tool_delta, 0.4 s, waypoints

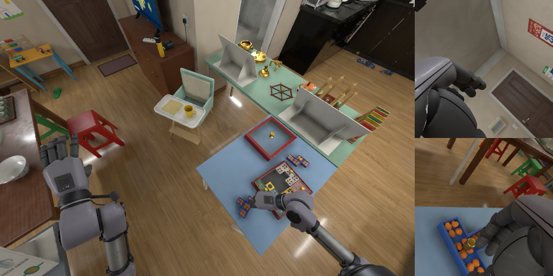R 256 780 35, 1 100 1, -99 1 13, 29, tips 15 25 124, 22 69 125, 5 68 125, -11 40 66, -27 38 59. L -409 414 169, -51 46 72, 6 86 -51, 96, tips 15 12 123, 26 -105 124, 5 -106 125, -16 -106 122, -40 -102 103. Base. Camera 863, 0 88 48, 100 0 0

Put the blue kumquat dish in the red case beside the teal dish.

R508533506500502446501t500500500i500500500m500500500r500501500l500500500 L500499500500500500500 B500500500
